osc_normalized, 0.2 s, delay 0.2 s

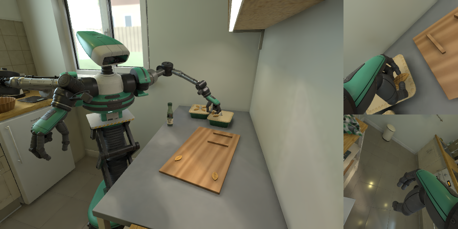R 543 -304 229, 1 0 -100, 45 -89 0, 40, tips 15 20 124, 24 74 125, 6 74 125, -10 40 66, -22 39 59. L 332 626 93, 0 0 -100, -83 -56 1, 10, tips 18 -29 106, 18 -63 108, 6 -45 64, -10 -41 58, -22 -41 52. Base. Camera 1144 -248 540, -78 50 -36, 54 84 0

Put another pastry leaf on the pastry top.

[0.000, 0.000, 0.000, 0.000, 0.000, 0.000, 0.18, 0.000, 0.000, 0.000, 0.000, 0.000, 0.000, 0.000, 0.000, 0.000, 0.000, 0.000, 0.000, 0.000, 0.000, 0.000, -0.106, 0.197, -0.012, 0.011, 0.008, 0.221, 0.86, 0.000, 0.000, 0.000, 0.000, 0.000, 0.000, 0.000, 0.000, 0.000, 0.000, 0.000, 0.000, 0.000, 0.000, 0.000, 0.000, 0.000, 0.000]
